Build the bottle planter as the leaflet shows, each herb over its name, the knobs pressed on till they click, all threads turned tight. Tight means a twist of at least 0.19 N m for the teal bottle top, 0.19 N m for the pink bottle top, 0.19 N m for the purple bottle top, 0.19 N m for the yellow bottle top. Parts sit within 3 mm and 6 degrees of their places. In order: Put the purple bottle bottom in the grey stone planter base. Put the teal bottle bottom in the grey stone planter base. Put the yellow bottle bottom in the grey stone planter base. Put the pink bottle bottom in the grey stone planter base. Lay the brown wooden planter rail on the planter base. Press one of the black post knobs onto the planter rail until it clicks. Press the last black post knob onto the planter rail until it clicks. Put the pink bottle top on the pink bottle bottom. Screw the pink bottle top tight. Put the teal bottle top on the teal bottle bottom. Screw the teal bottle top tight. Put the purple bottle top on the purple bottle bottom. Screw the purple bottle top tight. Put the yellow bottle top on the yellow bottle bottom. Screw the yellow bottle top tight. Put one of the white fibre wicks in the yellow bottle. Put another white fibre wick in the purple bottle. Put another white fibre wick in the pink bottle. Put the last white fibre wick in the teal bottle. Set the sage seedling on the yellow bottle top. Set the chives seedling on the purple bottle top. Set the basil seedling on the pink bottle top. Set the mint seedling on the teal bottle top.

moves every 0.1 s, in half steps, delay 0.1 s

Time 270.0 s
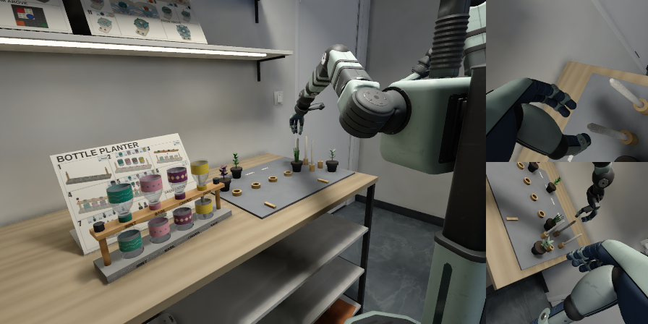C516 R664521516500600500409500541081t513490603i518589604m503590605r489590602e669447453 L567556563501600500535499406032t512483604i520438605m505438605r491466556e579480472

L498528499t500496500i500504500m500505500
L501526498t500497500i500504500m500505500
L501522496t500497500i500504500m500505500
L499514497t500497500i500504500m500505500
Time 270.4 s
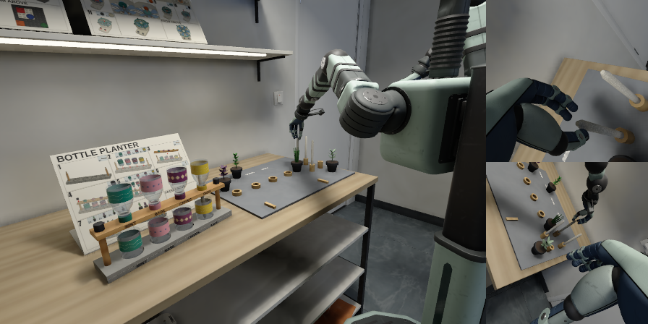C516 R664521516500600500409500541081t513490603i518589604m503590605r489590602e669447453 L567563563501600499535499406020t513477604i520444605m505446605r491466556e580483474

L499510497t500497500i500504500m500505500
Lt500497500i500504500m500506500
L499500497t500497500i500504500m500506499
Lt500496500i500504500m500506499
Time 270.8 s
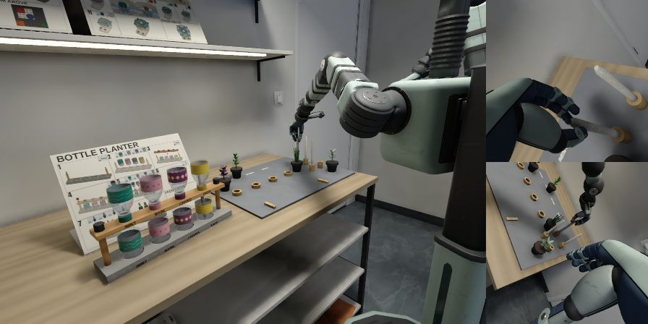C516 R664521516500600500409500542081t513490603i518589604m503590605r489590602e669447453 L567565563501600499535499406012t513475604i520448605m505451606r491466556e580484475

Li500504500m500505500
Lt499501500i500504500m500499500
Li500505500m500499499
Li500505500
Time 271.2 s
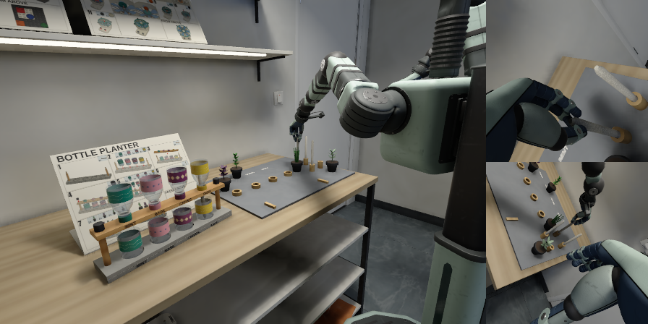C516 R664521516500600500409500541081t513490603i518589604m503590605r489590602e669447453 L567565563501600499535499406008t513474605i520453605m506454606r491466556e580484475

L501498496t500498500i499503500m500501500
Lt501492498i499501499m499503499r500500499
Lt501491498m499504499r500500497
Lt501493498m500503499
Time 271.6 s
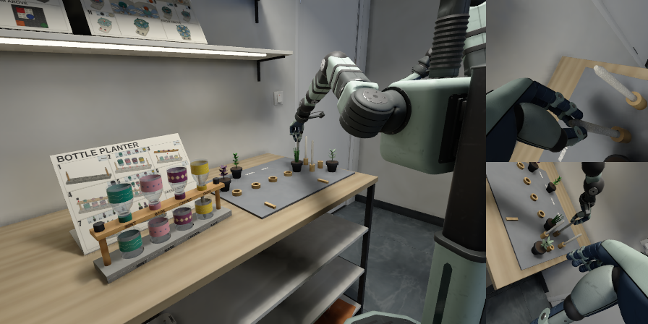C516 R664521516500600500409500541081t513490603i518589604m503590605r489590602e669447453 L568565563501600499535499406006t512474605i520455606m505455605r491466555e580484475

Lt501493499i499503499
Lt501491498i498505498m499505497r500500499
hold
hold
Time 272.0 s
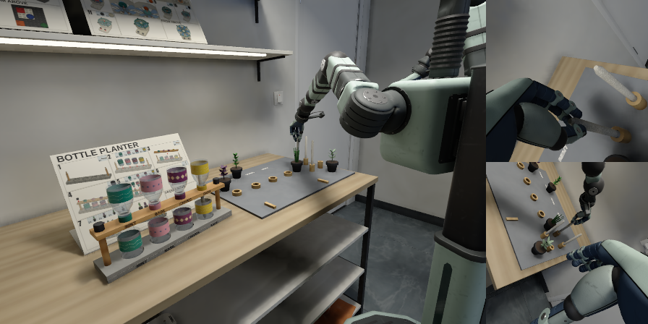C516 R664521516500600500409500541081t513490603i518589604m503590605r489590602e669447453 L568565563501600499535499406005t513472605i520454605m505455605r491466553e580484475

Lt500491497m500504498
Lm500503499
hold
hold
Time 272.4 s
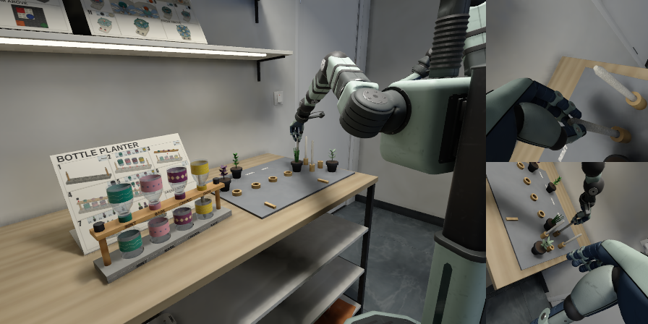C516 R664521516500600500409500541081t513490603i518589604m503590605r489590602e669447453 L568565563501600499535499406004t513472604i519454605m504456604r491466552e580484475

hold
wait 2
L499462497
L499426497
L498402496502496501500
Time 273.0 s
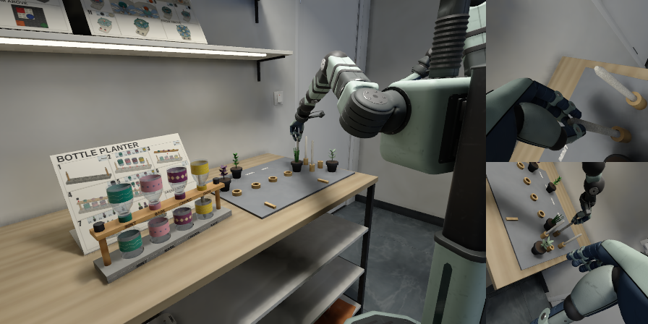C516 R664522516500600500409500541081t513490603i518589604m503590605r489590602e669447453 L568560563501600499535499406004t513471604i519454605m504455605r491466552e580480473

L496396492502492501500
L488394482501490498500
L477400470500488500500
L461416451502488501500
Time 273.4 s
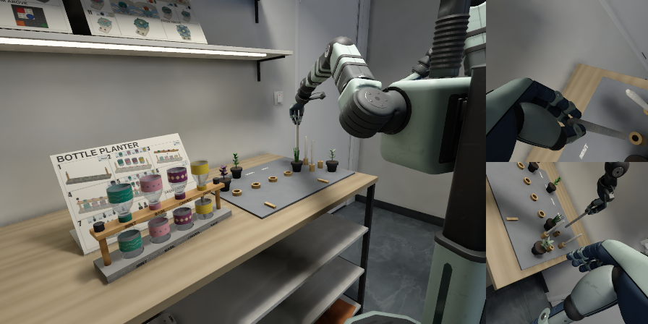C516 R664521516500600500409500542081t513490603i518589604m503590605r489590602e669447453 L567540562501600500539500408004t513471604i519454605m504455605r491466552e581473468

L449430436502488501500
L440448425500486500500
L436460420500486500500
L433468418500488500500
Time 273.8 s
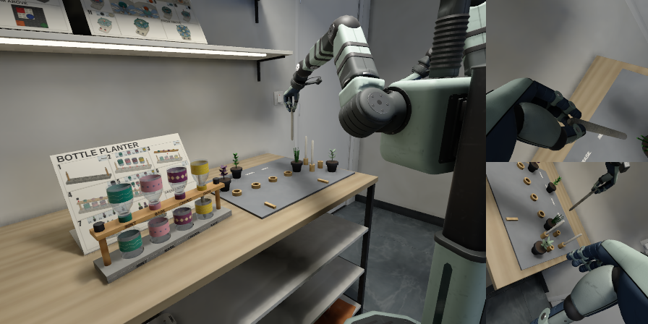C516 R664521516500600500409500541081t513490603i518589604m503590605r489590602e669447453 L556525550500600501548501412004t513471604i519454605m504455605r491466552e579461456

L434474416500488500500
L432478415502488501500
L432482415502488501500
L432484415500486500500
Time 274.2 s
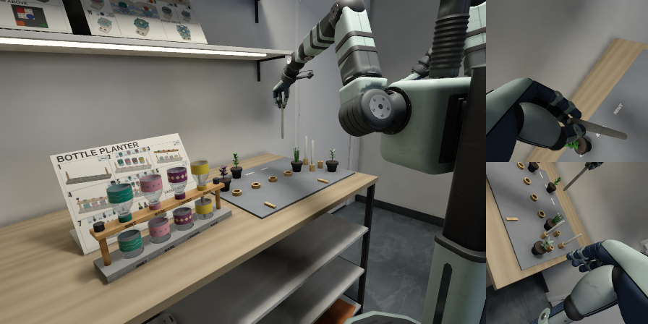C516 R664521516500600500409500541081t513490603i518589604m503590605r489590602e669447454 L542519532499600502556502417004t513471604i519454605m504455605r491466552e575452442

L432486415499486502500
L436488420499488502500
L438492424500488500500e510492471
L437492423500488500500e544498496
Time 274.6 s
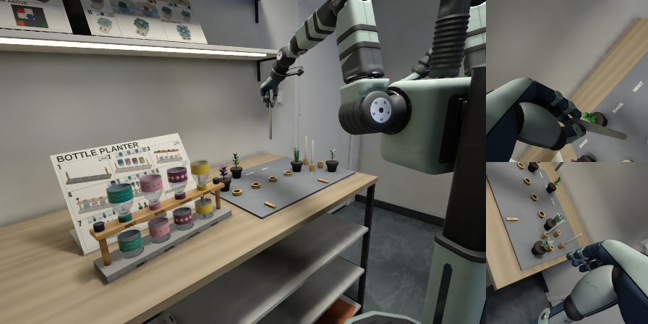C516 R664521516500600500409500541081t513490603i518589604m503590605r489590602e669447454 L527516515498600502564503423004t513471604i519454605m504455605r491466552e572447430

L436488420501488503500e549502507
L437488416501488503500e528500505
L433490413500486500500e507500500
L431492414500486500500e492498497
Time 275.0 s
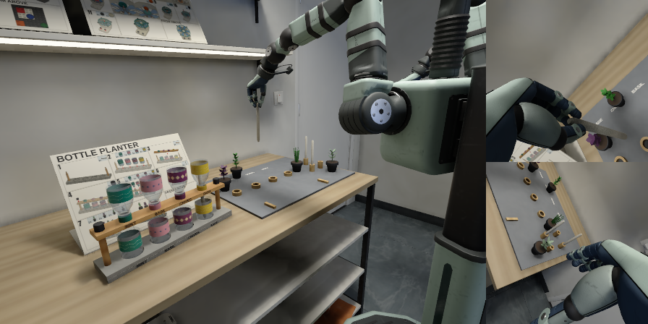C516 R664521516500600500409500541081t513490603i518589604m503590605r489590602e669447454 L511514495497600503571504430004t513471604i519454605m504455605r491466552e580447429

L431496414500488500500e487500501
L431496414502488501500e485504514
L434494416501488503500e483508522
L434492416499486502500e473508522
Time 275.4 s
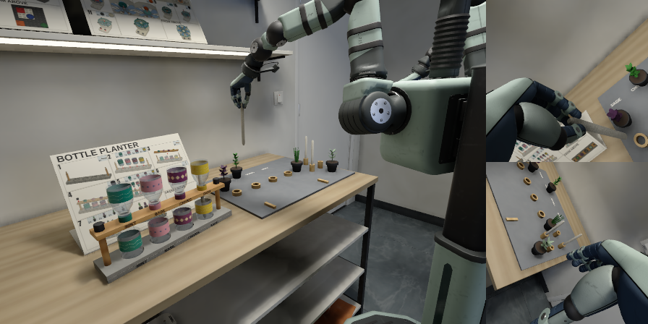C516 R664521515500600500409500542081t513490603i518589604m503590605r489590602e669447454 L495513477497600503578505437004t513471604i519454605m504455605r491466552e577447431

L434494416500486500500e461510525
L432496415502488501500e453512523
L432496415501488503500e445514520
L432494415501486503500e439514511
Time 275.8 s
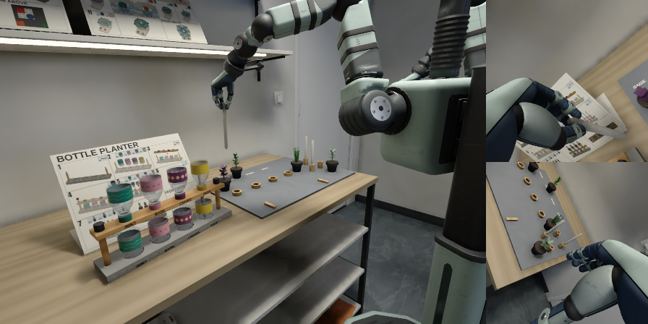C516 R664521516500600500409500541081t513490603i518589604m503590605r489590602e669447454 L483512462496600503583505444004t513471604i519454605m504455605r491466552e570449434

L432494415502486501500e437508489
L435496414500488500500e436506473
L435496414499488502500e435512475
L434496416501488503500e435516470
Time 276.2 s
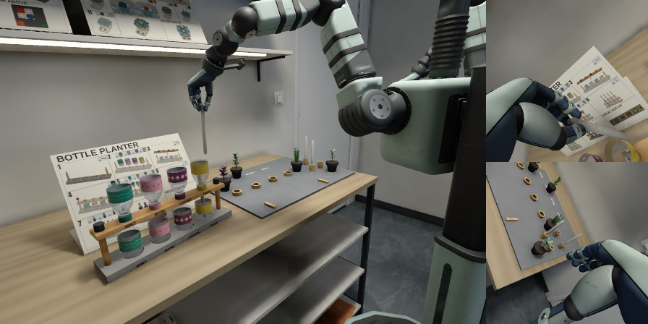C516 R664521516500600500409500541081t513490603i518589604m503590605r489590602e669447454 L467511444495600503588506452004t513471604i519454605m504455605r491466552e557451432

L436496417501486503500e437516464
L445498428502488501500e444518472
L457498442502490501500e454518476
L475498466
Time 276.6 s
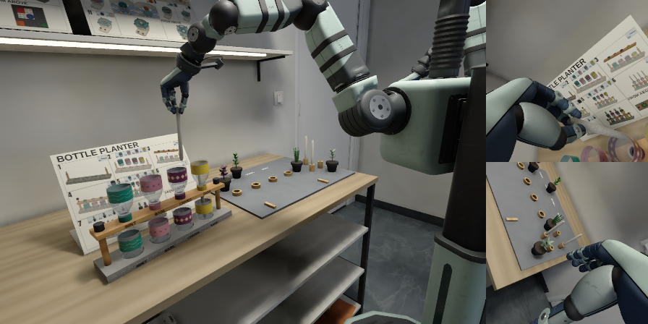C516 R663521515500600500409500541081t513490603i518589604m503590605r489590602e669447454 L453511426494600503592507461004t513471604i519454605m504455605r491466552e543454425

L493498485499498502500
hold
hold
hold
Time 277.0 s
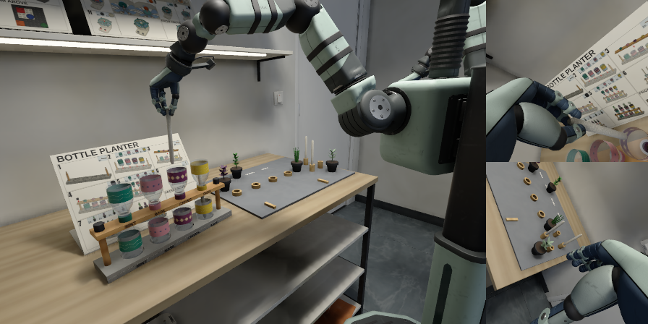C516 R664521515500600500409500541081t513490603i518589604m503590605r489590602e669447454 L449511422493600503593508463004t513471604i519454605m504455605r491466552e540456423

hold
hold
L504498498
hold
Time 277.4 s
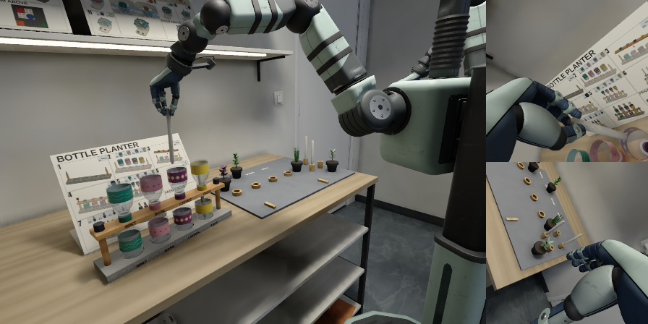C516 R663521515500600500409500542081t513490603i518589604m503590605r489590602e669447454 L449511422493600503593508463004t513471604i519454605m504455605r491466552e540456423

hold
hold
L503498499
L503504499
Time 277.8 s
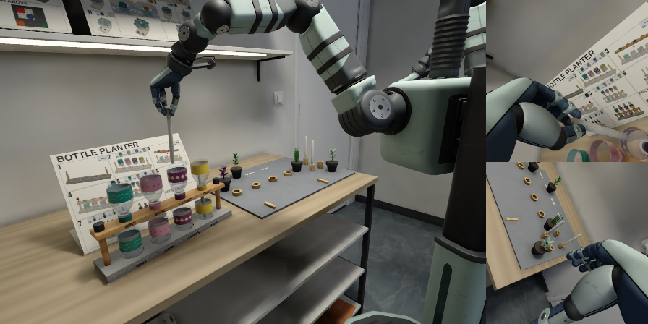C516 R664521516500600500409500541081t513490603i518589604m503590605r489590602e669447454 L449511422493600503593508463004t513471604i519454605m504455605r491466552e540456423

L503528499499500497500
L503550499497500493500
L502564501496500492500
L502570501495500494500
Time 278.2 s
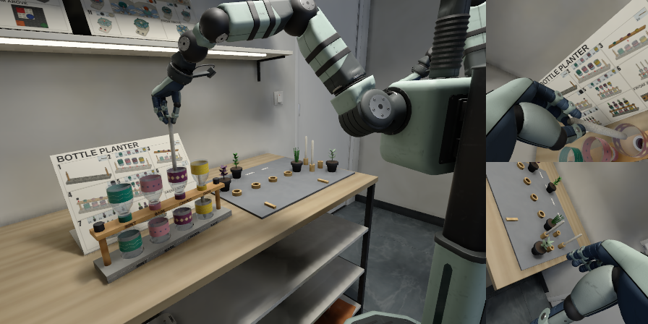C516 R664521515500600500409500542081t513490603i518589604m503590605r489590602e669447454 L450519422496600502593504463004t513471604i519454605m504455605r491466552e538457425

L503566499
L504562498
L504558498
L504556498
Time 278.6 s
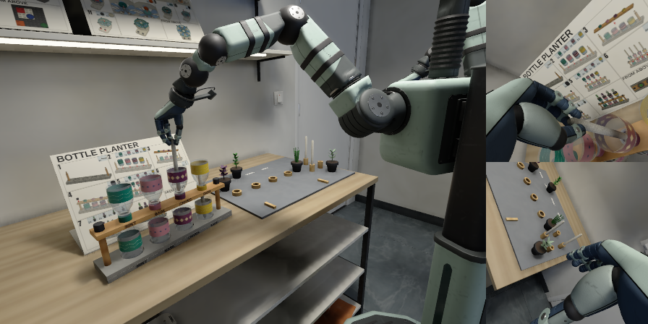C516 R663521516500600500409500541081t513490603i518589604m503590605r489590602e669447454 L450533422498600500593502463004t513471604i519454605m504455605r491466552e534461428

L503556499
L501554498
L503548499
L503536499
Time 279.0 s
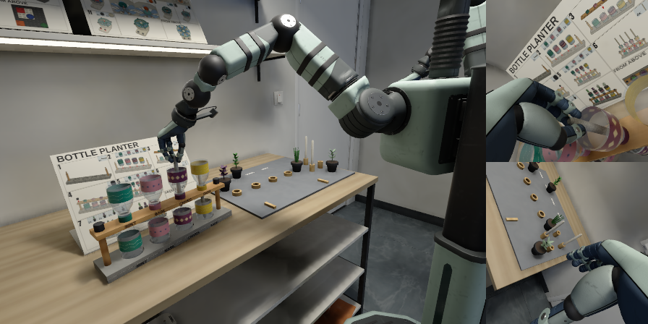C516 R663521516500600500409500542081t513490603i518589604m503590605r489590602e669447454 L450546422498600500593502463004t513471604i519454605m504455605r491466552e529466430

L504524498
L502512497
L501504498
L503500499
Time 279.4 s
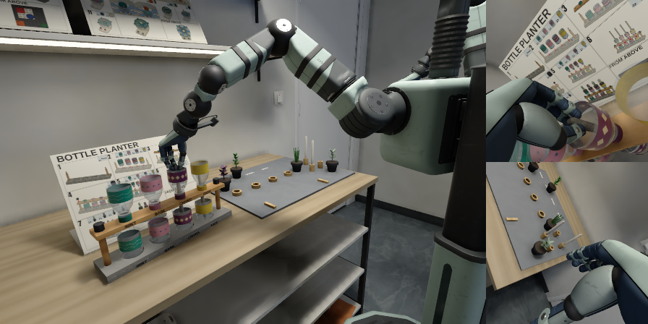C516 R664521515500600500409500541081t513490603i518589604m503590605r489590602e669447454 L450551422498600499593502463004t513471604i519454605m504455605r491466552e527468430

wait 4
L503496499
hold
hold
Lt500492498
Lt500497499i500502499m500501499
